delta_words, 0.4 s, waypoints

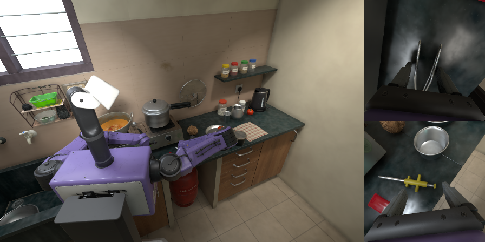R 26 901 928, 22 82 54, 94 -2 -35, 90. L -300 959 920, 0 100 -1, 55 -1 -83, 63. Base. Camera 974, -3 55 83, 100 5 0

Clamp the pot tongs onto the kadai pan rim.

R right 0 tipaway 0 L down 1 tipaway 0 close 40 B500500500
